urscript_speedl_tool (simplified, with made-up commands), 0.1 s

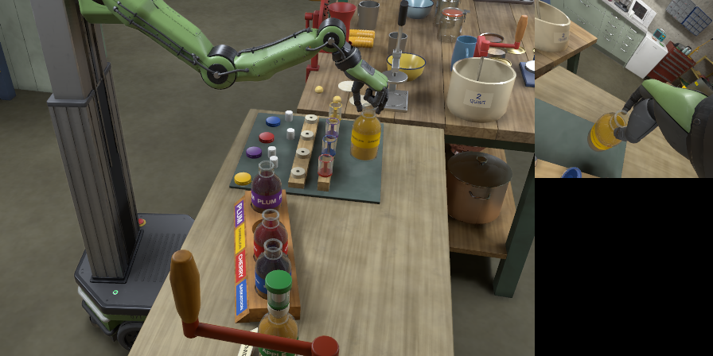R 255 730 1293, 1 100 4, 96 0 -28, 18, tips 15 24 124, 16 69 126, 6 45 63, -10 44 56. Base. Camera 941, 0 59 81, 100 1 0

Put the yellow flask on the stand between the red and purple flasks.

speedl(in_tool([-0.247, -0.014, -0.033, -0.02, -0.11, 0.53]), a=5)
rq_move(249)
set_thumb([0.000, 0.000, 0.000])
set_index([0.000, 0.000, 0.000])
set_middle([0.000, 0.000, 0.000])
set_ring([0.000, 0.000, 0.000])
set_base([0.000, 0.000, 0.00])
